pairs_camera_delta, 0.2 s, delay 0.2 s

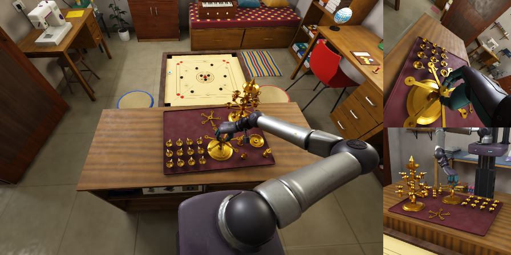R 171 64 940, -5 57 82, -96 -25 11, 23, tips 15 24 124, 24 62 126, 6 61 126, -10 43 56, -22 42 51. Base. Head -6 54. Camera 1712, 0 -58 -81

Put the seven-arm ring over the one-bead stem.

position x=+0 y=+0 z=+0 rotation rx=-0.1 ry=+0.0 rz=+0.0 grip=+25 thumb thumb_x=+0 thumb_y=-9 thumb_z=+0 index index_x=-1 index_y=+13 index_z=+0 middle middle_x=+0 middle_y=+15 middle_z=+0 ring ring_x=+0 ring_y=-1 ring_z=+3 little little_x=+0 little_y=-1 little_z=+3 | base forward=+0 left=+0 turn_left=+0.0 | head pan=+0.0 tilt=-0.1
